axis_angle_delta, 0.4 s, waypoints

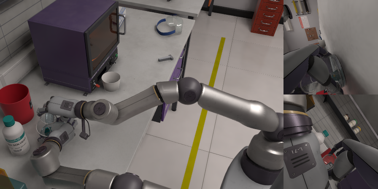R 807 116 111, 67 -11 -74, 72 37 59, 25, tips 17 17 137, 26 86 138, 5 31 79, -11 28 70. L 794 116 27, 81 -34 -47, 39 92 0, 106, tips 16 15 135, 28 -114 138, 5 -116 138, -18 -119 132. Camera 194 638 885, 31 -68 -67, -90 -43 3

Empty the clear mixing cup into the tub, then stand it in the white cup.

right position: 0.2 -0.4 0.3; rotation: -0.77 -0.59 0.23 10.1; gripper: 1.0; thumb: 0.2 1.4 -0.2; index: -0.1 -1.4 -0.2; middle: 0.0 0.0 0.0; ring: 0.0 0.0 0.0
left position: 0.0 0.0 0.0; gripper: 9.9; thumb: 0.0 -0.2 0.1; index: 0.1 0.2 0.0; middle: 0.0 0.2 0.0; ring: 0.0 0.0 0.0
